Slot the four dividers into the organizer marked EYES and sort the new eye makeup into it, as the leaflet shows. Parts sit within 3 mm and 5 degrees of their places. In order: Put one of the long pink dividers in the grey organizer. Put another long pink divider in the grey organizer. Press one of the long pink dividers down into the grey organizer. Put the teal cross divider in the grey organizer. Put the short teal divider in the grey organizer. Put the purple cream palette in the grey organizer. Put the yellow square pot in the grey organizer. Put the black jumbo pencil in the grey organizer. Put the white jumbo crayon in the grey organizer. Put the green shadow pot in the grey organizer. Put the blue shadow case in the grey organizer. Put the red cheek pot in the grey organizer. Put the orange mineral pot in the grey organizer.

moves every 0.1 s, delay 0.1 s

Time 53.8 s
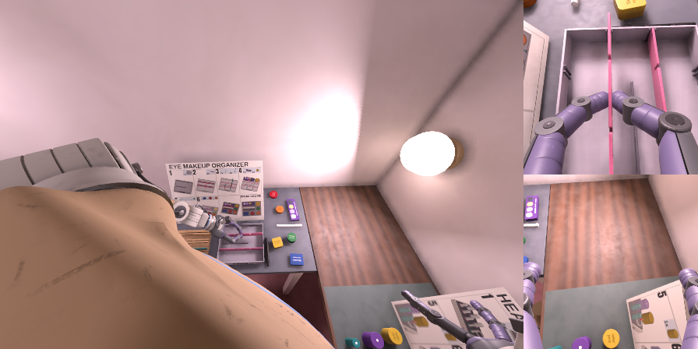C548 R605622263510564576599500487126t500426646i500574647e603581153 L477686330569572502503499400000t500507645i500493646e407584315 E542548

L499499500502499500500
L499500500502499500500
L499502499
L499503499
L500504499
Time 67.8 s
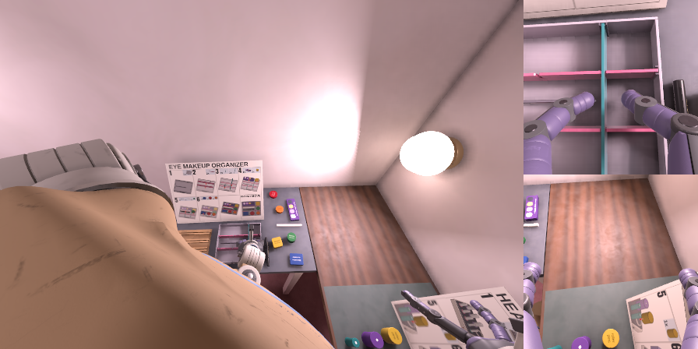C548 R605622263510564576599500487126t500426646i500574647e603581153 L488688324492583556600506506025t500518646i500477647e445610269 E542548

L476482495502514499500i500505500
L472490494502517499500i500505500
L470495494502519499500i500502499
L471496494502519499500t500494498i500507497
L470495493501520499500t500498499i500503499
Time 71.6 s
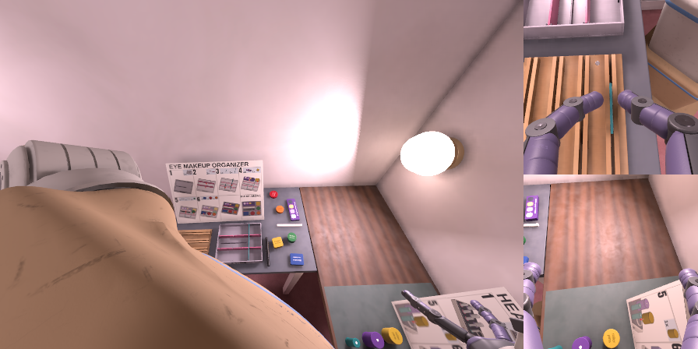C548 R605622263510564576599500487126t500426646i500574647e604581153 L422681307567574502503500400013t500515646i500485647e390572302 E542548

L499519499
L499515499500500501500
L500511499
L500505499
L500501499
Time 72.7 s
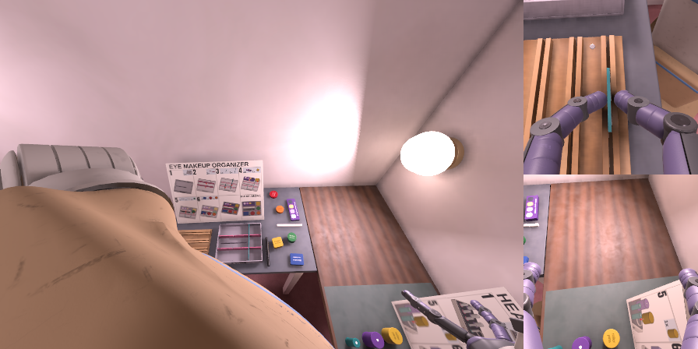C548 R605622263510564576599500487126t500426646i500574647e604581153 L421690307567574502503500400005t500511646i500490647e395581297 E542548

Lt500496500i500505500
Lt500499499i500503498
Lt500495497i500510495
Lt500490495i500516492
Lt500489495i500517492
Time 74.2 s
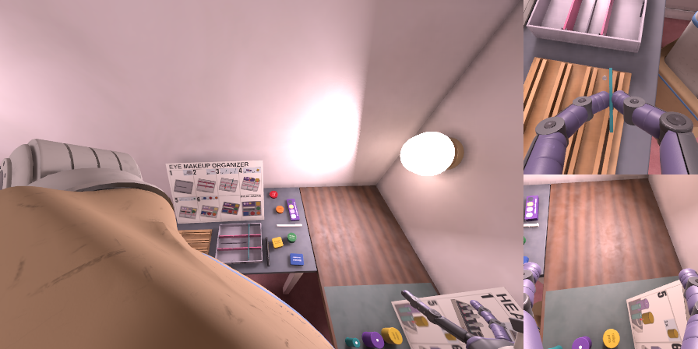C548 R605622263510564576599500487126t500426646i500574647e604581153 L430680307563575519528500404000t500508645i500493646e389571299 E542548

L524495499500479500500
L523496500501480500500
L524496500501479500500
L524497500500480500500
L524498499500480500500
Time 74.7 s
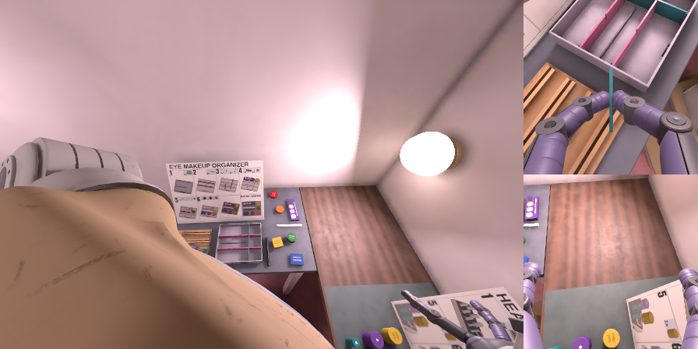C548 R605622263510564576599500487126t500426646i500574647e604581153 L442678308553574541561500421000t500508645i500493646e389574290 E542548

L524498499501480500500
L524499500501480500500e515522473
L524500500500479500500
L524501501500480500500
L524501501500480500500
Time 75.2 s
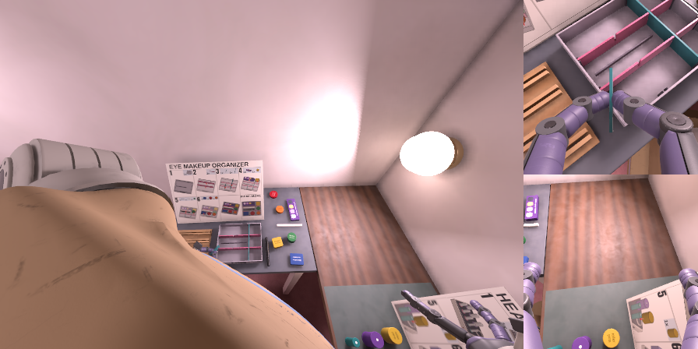C548 R605622263510564576599500487126t500426646i500574647e603581154 L454678309534575557585500448000t500508645i500493646e395584277 E542548

L524501500500480500500
L524501501501479500500
L524502502501480500500
L522502501500481500500
L519502501500483500500
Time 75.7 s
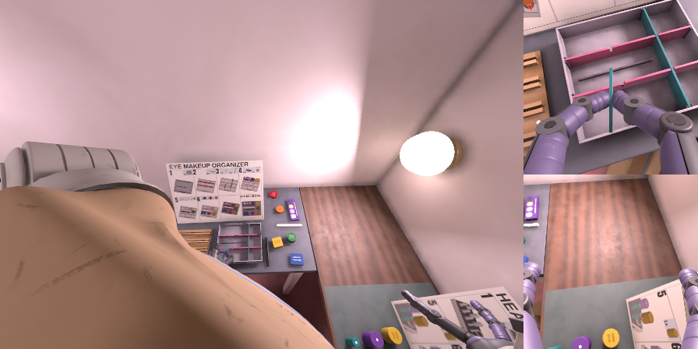C548 R605622263510564576599500487126t500426646i500574647e603581154 L466679310512574566598500481000t500508645i500493646e413597261 E542548

L515501501500486500500
L510500501500491501500
L504500500500495500500
hold
L499499500500500500500
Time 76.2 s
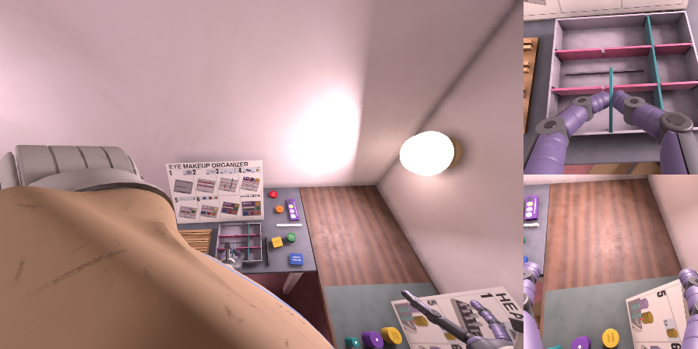C548 R605622263510564576599500487126t500426646i500574647e603581154 L472680310498574567600500502000t500508645i500493646e428602255 E542548

L499499500
hold
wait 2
L498499500
L497500501
hold
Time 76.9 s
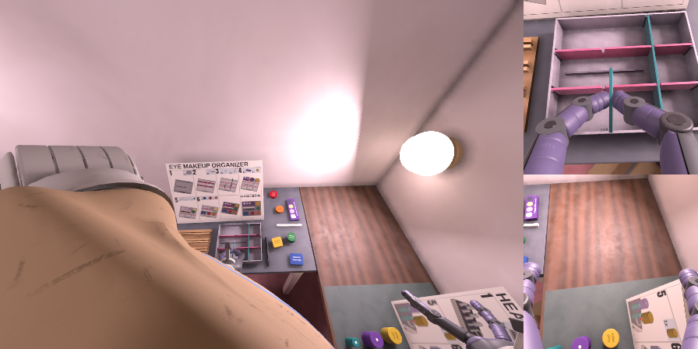C548 R605622263510564576599500487126t500426646i500574647e603581154 L472680310498574567600500503000t500508645i500493646e428602254 E542548

hold
hold
L497503500500499501500
L494506501500498501500
L493508502500497502500
L495507502
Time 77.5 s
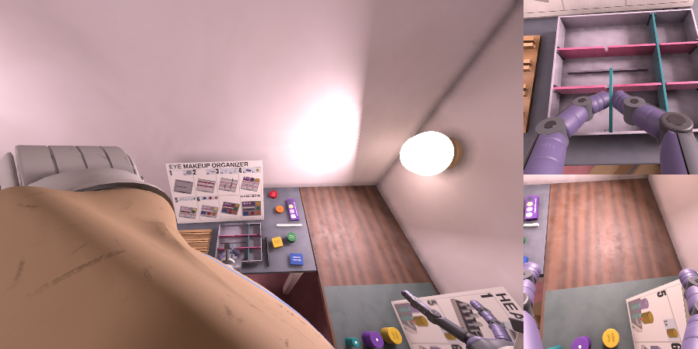C548 R605622263510564576599500487126t500426646i500574647e603581154 L471682310496574567600502504000t500508645i500493646e429603255 E542548

L497506501500498501500e504503504
L498505500
L498504500
L499503500
L499501499
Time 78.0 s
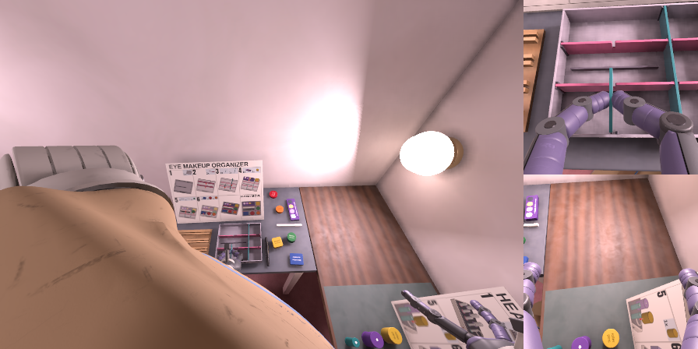C548 R605622263510564576599500487126t500426646i500574647e603581154 L470685311493574567600503507000t500508645i500493646e431604256 E542548

L499501498
L499502498
L499504499
L499507499
L498509500
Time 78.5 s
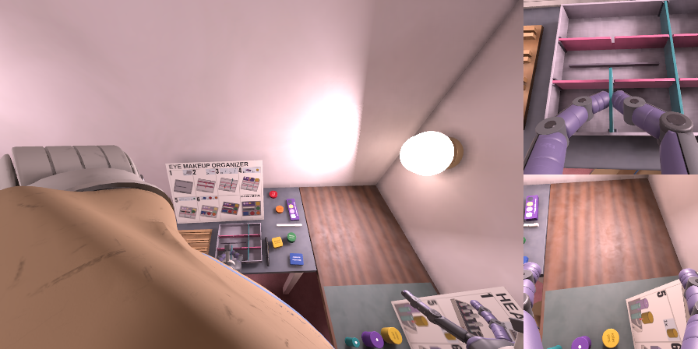C548 R605622263510564576599500487126t500426646i500574647e603581154 L470686310493574567600503507000t500508645i500493646e432604256 E542548

L499510500
L499508500
L499505500
hold
hold
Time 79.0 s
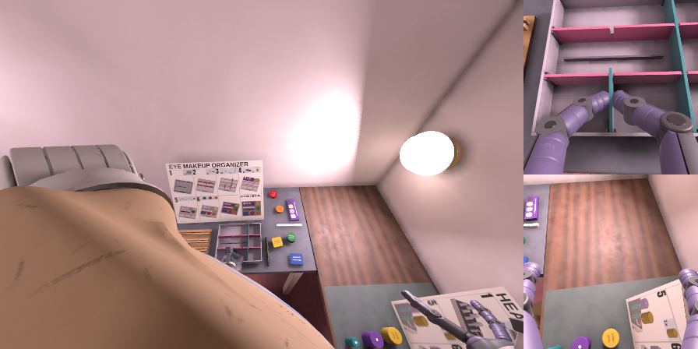C548 R605622263510564576599500487126t500426646i500574647e603581154 L470691310493574567600503507000t500508645i500493646e434605256 E542548

Lt500492496i500512494
Lt500497499i500504498
Lt500501500i500499500
Lt500503500i500497500
Lt500505500i500495500
Lt500511500i500489500
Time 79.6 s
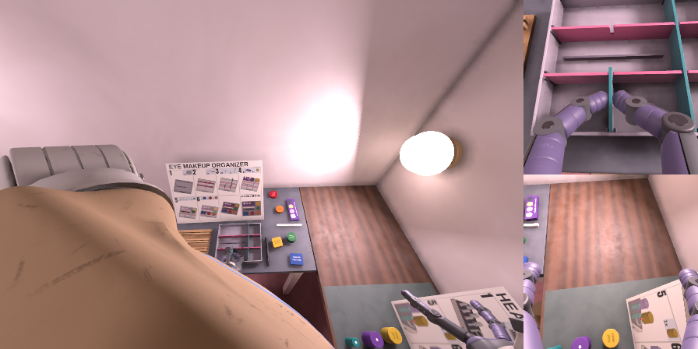C548 R605622263510564576599500487126t500426646i500574647e603581154 L470691310493574567600503507002t500510645i500491646e434605256 E542548

Lt500508500i500491500
Li500494500
L499497500
L499490500t500500501
L498482500
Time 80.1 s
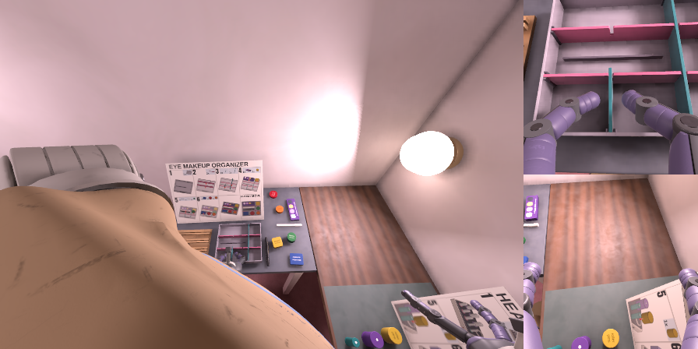C548 R605622263510564576599500487126t500426646i500574647e603581154 L470690310493574567600503507020t500519645i500482646e434605256 E542548

L498472500500503500500
L498466501500506500500
L499471503500511500500e473489497
L499480505500516500500e469488504
L500486506500518499500
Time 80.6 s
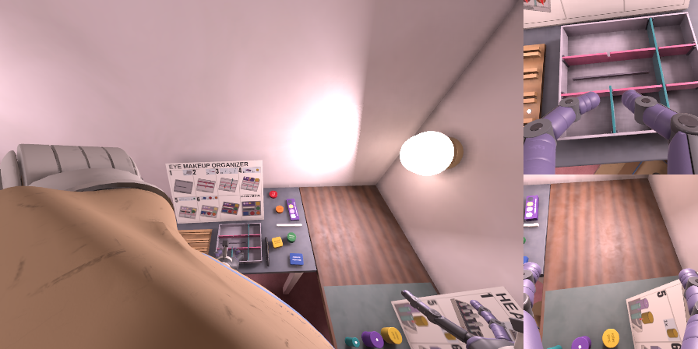C548 R605622263510564576599500487126t500426646i500574647e603581154 L470677311500575566600503496020t500518646i500482646e424601254 E542548

L500488505500520499500
L500490505500520499500
L499490505499520500500
L500490505499520500500
L500490505499520500500
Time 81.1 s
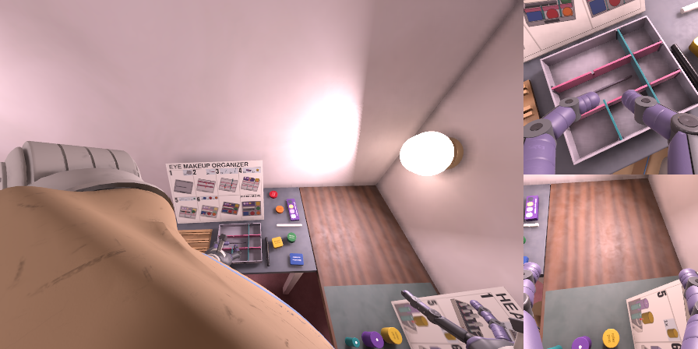C548 R605622263510564576599500487126t500426646i500574647e603581154 L471671313525576561591503459020t500518646i500482646e405593267 E542548

L500490506500520499500
L500490506500519499500
L500489506499520500500
L501488506499520500500e482477546
L501488506499519500500
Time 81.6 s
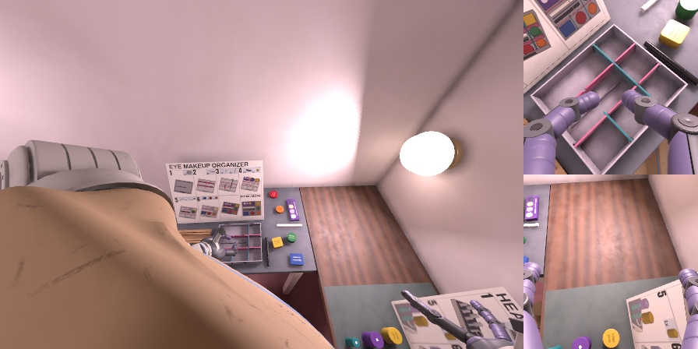C548 R605622263510564576599500487126t500426646i500574647e603581154 L472666316542576549574503432020t500518646i500482646e396586281 E542548

L501488506499520500500
L501487505499520500500
L501486505499520500500
L501486506499519500500
L501485506499519500500
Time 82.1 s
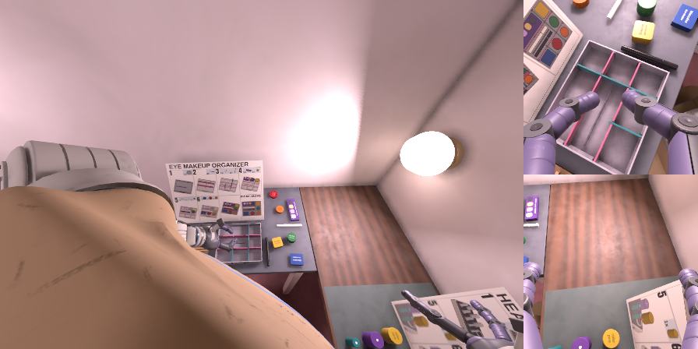C548 R605622263510564576599500487126t500426646i500574647e603581153 L473660318556577531546502411020t500518646i500482646e391572303 E542548

L501485505499519500500
L501484505499520500500
L502484505500520500500
L502483505500520500500
L502483505499519500500
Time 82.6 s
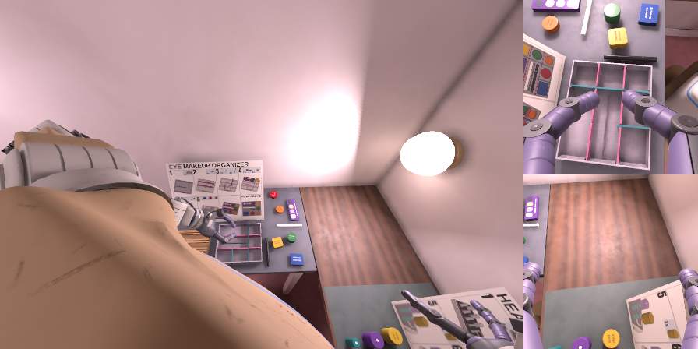C548 R605622263510564576599500487126t500426646i500574647e603581153 L474653320563577510513502401020t500518646i500482646e394557321 E542548

L501482505499520501500
L502482505500520501500
L502481505500520500500
L502482505499519500500
L502482505499520501500
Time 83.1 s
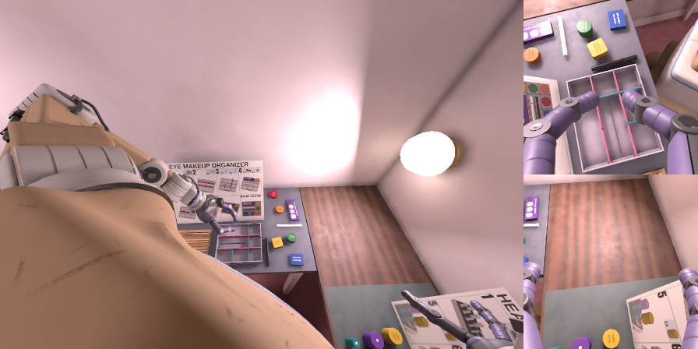C548 R605622263510564576599500487126t500426646i500574647e603581153 L475643323561578485475501403020t500518646i500482646e400543332 E542548

L502482505500520501500
L502482505500519501500
L502483504500518501500
L502484503500516500500
L501488503500512500500
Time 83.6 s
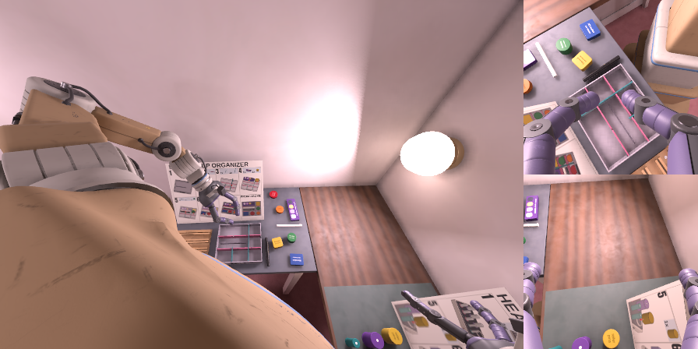C548 R605622263510564576599500487126t500426646i500574647e603581153 L476636325553579468448501415020t500518646i500482646e400542332 E542548

L501491501500509501500
hold
hold
hold
L499498499
hold
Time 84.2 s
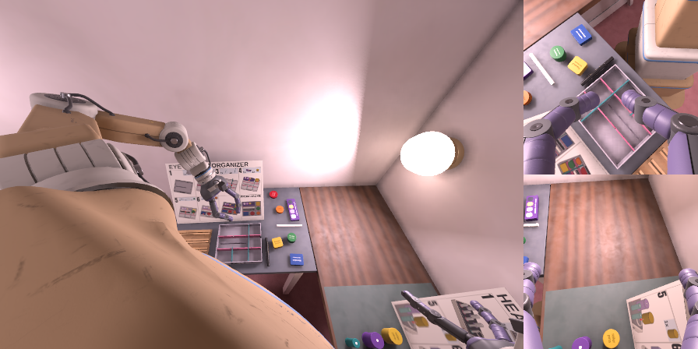C548 R605622263510564576599500487126t500426646i500574647e603581153 L477633326548579463439500421020t500518646i500482646e400547332 E542548

hold
hold
hold
L500498498
L500498497
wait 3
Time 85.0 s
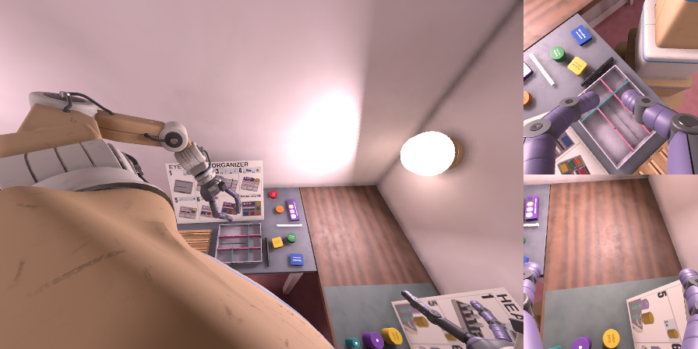C548 R605622263510564576599500487126t500426646i500574647e603581153 L477633325548579463439500421020t500518646i500482646e400547332 E542548

B499499496
B496494483
B492489465
B487484449
L501497496500500500500 B484481439
B483479434
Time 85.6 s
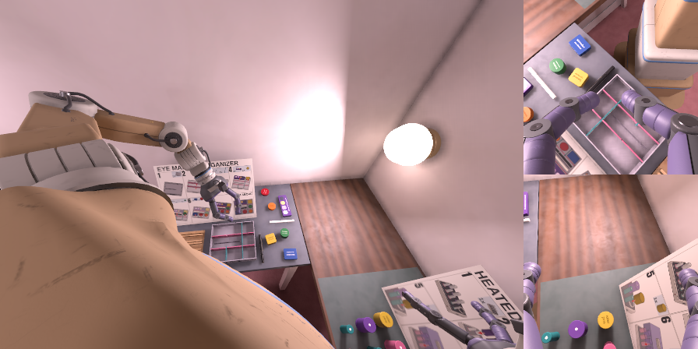C549 R605622262510564576599500487126t500426646i500574647e602580147 L477633325548579463439500421020t500518646i500482646e403547332 E542548

B484480437
B485482444
B489487458
B494493477
hold
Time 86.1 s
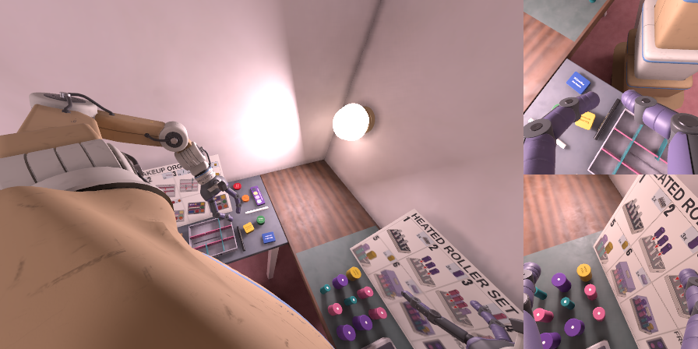C548 R605622263510564576599500487126t500426646i500574647e603581154 L477633326548579463439500421020t500518646i500482646e400547333 E542548

hold
hold
L499499498
hold
hold
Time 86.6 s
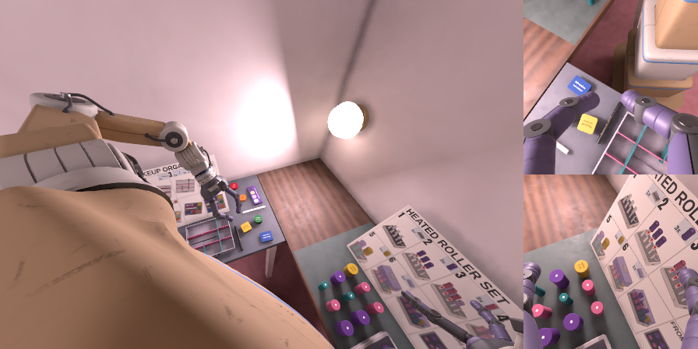C549 R605622263510564576599500487126t500426646i500574647e603581153 L477633325549579462439500421020t500518646i500482646e400547331 E542548

hold
hold
hold
R500502499 L499501499
R500509498e496514501 L499508498e500510500
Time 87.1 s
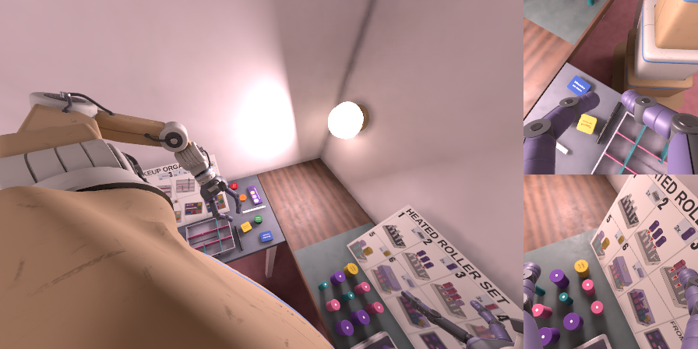C548 R605622263510564576599500487126t500426646i500574647e603581153 L477633325549579462439500421020t500518646i500482646e400547332 E542548

R499517498e495524501 L500517498e501517501
R499521498e495529501 L500521498e501521502
R500518499e497526502 L500518500e501518502
R500513499e498520502 L499512499e501512501
Re499510502
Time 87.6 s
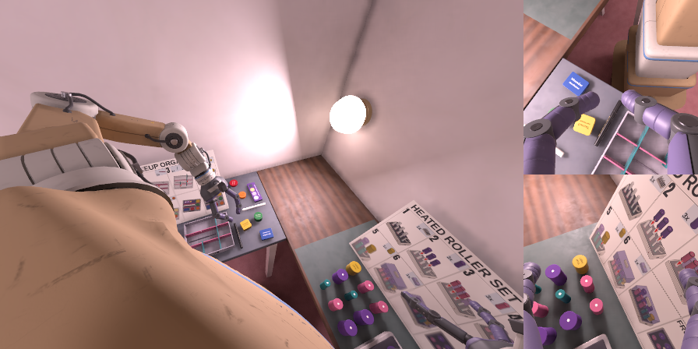C548 R605622262510564576599500487126t500426646i500574647e601584153 L477633325549579462439500421020t500518646i500482646e401546332 E542548

hold
hold
hold
hold
E506497
E526489
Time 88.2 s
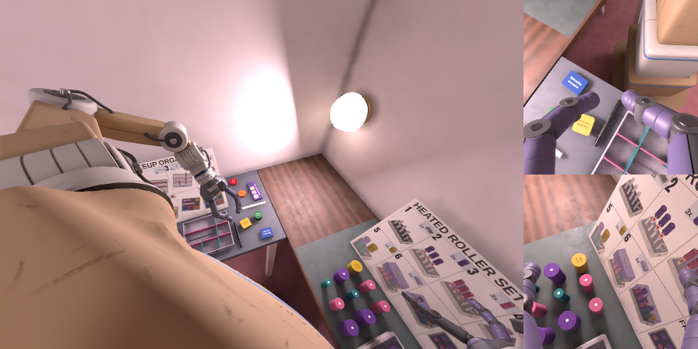C548 R605622262510564576599500487126t500426646i500574647e601584153 L477633325549579462439500421020t500518646i500482646e401546332 E542548

E549480
E561475
E551479
hold
hold
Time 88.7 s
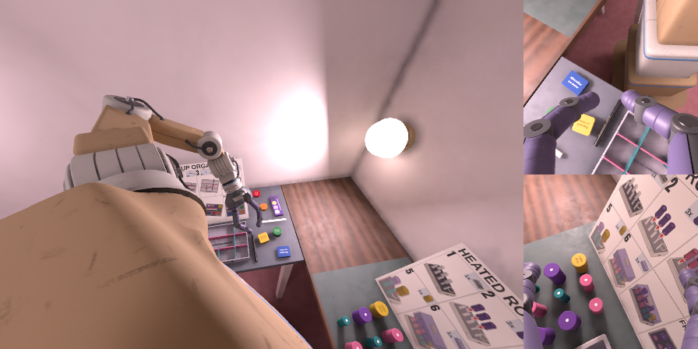C544 R609624239525564572594500467126t500426646i500574647e583586133 L497634327540579453424500435020t500518646i500482646e424547349 E554543

hold
hold
hold
hold
L501500501500497500500t500502500i500498500
L503502503500493500500t500514500i500486500
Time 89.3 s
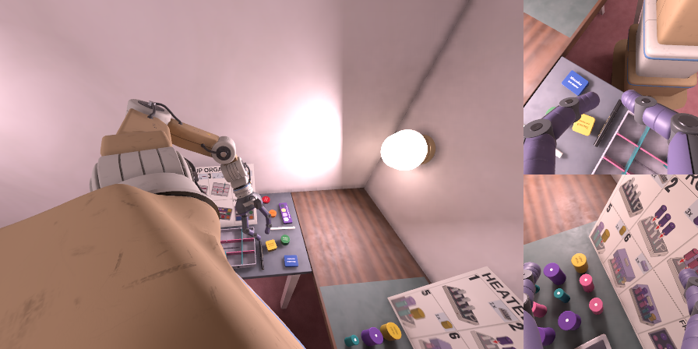C542 R609624234529564571593500463126t500426646i500574647e578586129 L501635327538579452421500438020t500518646i500482646e429548353 E557542

L506505506500488500500t500518500i500482500
L508506507500485499500
L510507509500483499500
L511508510500481499500
L512508511500480499500
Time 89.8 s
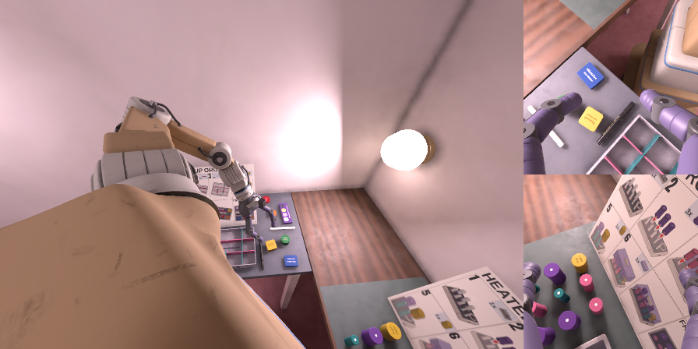C542 R609624234529564571593500463126t500426646i500574647e578586129 L506638332549578462438500421055t500536646i500464646e429547353 E557542

L512508511500480499500
L512508510500480500500
L512509510500480500500
L512508510501480499500
L512508511501479499500
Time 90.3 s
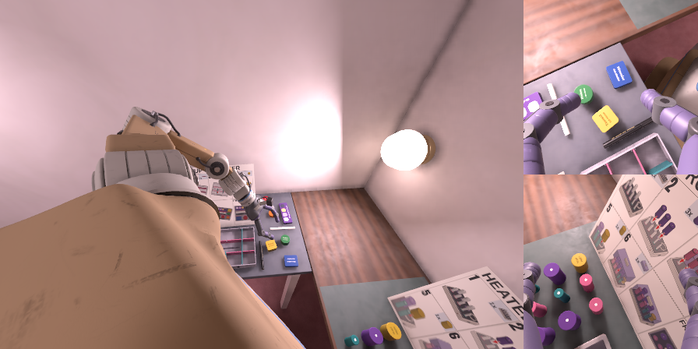C542 R609624234529564571593500463126t500426646i500574647e578586129 L513643338559578480470499405056t500537646i500464646e427552351 E557542

L512508510501480499500
L512508510501480499500
L512509511500480500500
L512508511500480500500
L511508510501480499500
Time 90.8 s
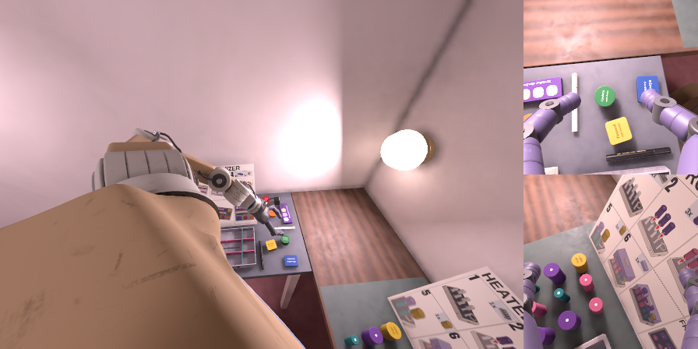C542 R610624234529564571593500463126t500426646i500574647e578586129 L519649345563578503505499400056t500537646i500464646e426564347 E557542

L510508509501480499500
L509508510501480500500
L509508510501480500500
L508508510501480499500
L507509510501480499500
